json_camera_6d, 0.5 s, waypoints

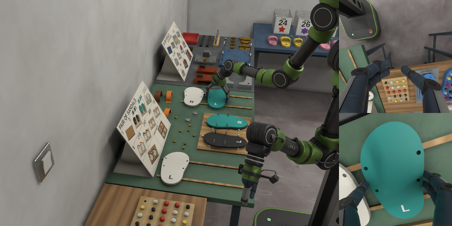R 290 -98 2147, 0 83 56, 92 22 -32, 112, tips 0 -65 145, 12 63 146, -12 64 146. L 264 288 1196, 0 83 56, -44 50 -74, 22, tips 0 20 146, 12 -19 146, -12 -19 146. Base. Camera 1139, 0 -83 -56
{"right": {"position": [0.290, -0.098, 2.147], "rotation": [0.391, -0.517, 0.761, 0.921, 0.221, -0.322], "gripper": 0.112, "thumb": [0.000, -0.065, 0.145], "index": [0.012, 0.063, 0.146], "middle": [-0.012, 0.064, 0.146]}, "left": {"position": [0.264, 0.288, 1.196], "rotation": [0.897, 0.244, -0.367, -0.441, 0.503, -0.743], "gripper": 0.022, "thumb": [0.000, 0.020, 0.146], "index": [0.012, -0.019, 0.146], "middle": [-0.012, -0.019, 0.146]}, "base": [0.000, 0.000, 0.000]}

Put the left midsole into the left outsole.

{"right": {"position": [0.291, -0.114, 2.134], "rotation": [0.382, -0.519, 0.764, 0.924, 0.215, -0.316], "gripper": 0.094, "thumb": [0.000, -0.035, 0.147], "index": [0.012, 0.041, 0.149], "middle": [-0.012, 0.040, 0.148]}, "left": {"position": [0.264, 0.288, 1.196], "rotation": [0.897, 0.244, -0.367, -0.441, 0.504, -0.742], "gripper": 0.022, "thumb": [0.000, 0.021, 0.146], "index": [0.012, -0.019, 0.147], "middle": [-0.012, -0.019, 0.147]}, "base": [0.000, 0.000, 0.000]}
